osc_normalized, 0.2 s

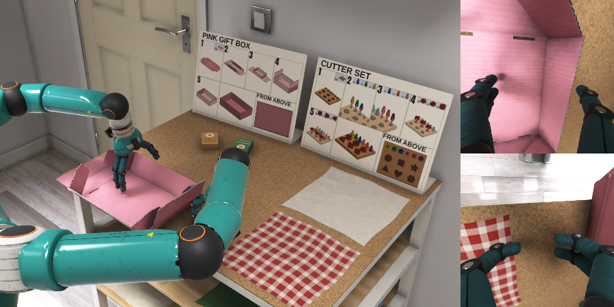R 541 -293 51, 0 29 -96, 0 96 29, 47, tips 0 -32 129, 12 31 131, -12 32 131. L 599 46 52, 23 1 -97, 97 0 23, 126, tips 0 73 145, 12 -72 147, -12 -72 147. Base. Camera -197 -973 897, 65 55 -53, 64 -76 0

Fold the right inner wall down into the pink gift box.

[0.000, 0.000, 0.000, 0.000, 0.000, 0.000, 0.26, 0.000, 0.000, 0.000, 0.000, 0.000, 0.000, 0.000, 0.000, 0.000, -0.001, 0.000, -0.013, 0.000, 0.000, 0.000, -1.00, 0.000, 0.000, 0.000, 0.000, 0.000, 0.000, 0.000, 0.000, 0.000, 0.000, 0.000, 0.000]
